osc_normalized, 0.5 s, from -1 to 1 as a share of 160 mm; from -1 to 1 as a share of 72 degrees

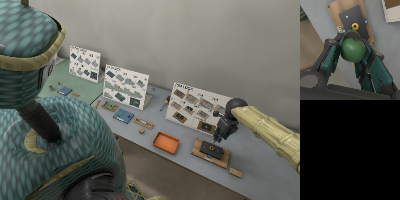R 704 -166 232, -2 1 -100, 98 -20 -2, 31. Base. Camera 152 -338 976, 37 60 -71, 83 -56 -3

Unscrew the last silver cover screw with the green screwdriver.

[-0.206, 0.202, -0.025, 0.003, 0.005, -0.679, 0.62, 0.000, 0.000, 0.000]
